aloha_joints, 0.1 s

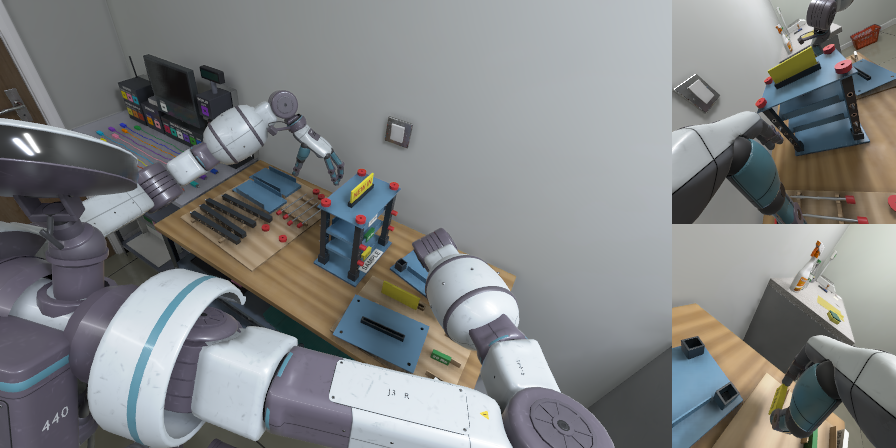R joints 82 94 -67 117 57 -99 125, 489 -670 82, 0 0 -100, -19 -98 0, 25, tips 21 26 153, 22 88 155, 9 54 81. L joints 100 5 -49 66 78 -86 -37, 823 -162 203, 0 1 -100, -4 100 1, 119, tips 21 14 152, 30 -130 154, 6 -130 154. Torso joints 434. Base. Camera -126 -452 890, 72 16 -67, 26 -96 5
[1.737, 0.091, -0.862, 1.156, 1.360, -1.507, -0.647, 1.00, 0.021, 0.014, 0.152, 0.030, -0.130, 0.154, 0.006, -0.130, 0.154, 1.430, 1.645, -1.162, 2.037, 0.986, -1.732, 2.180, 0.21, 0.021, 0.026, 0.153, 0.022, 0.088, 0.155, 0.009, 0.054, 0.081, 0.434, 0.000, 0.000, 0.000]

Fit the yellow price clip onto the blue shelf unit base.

[1.737, 0.090, -0.862, 1.155, 1.360, -1.507, -0.647, 1.00, 0.021, 0.014, 0.152, 0.030, -0.130, 0.154, 0.006, -0.130, 0.154, 1.432, 1.648, -1.158, 2.038, 0.990, -1.737, 2.175, 0.08, 0.022, 0.042, 0.150, 0.024, 0.074, 0.152, 0.009, 0.055, 0.079, 0.434, 0.000, 0.000, 0.000]
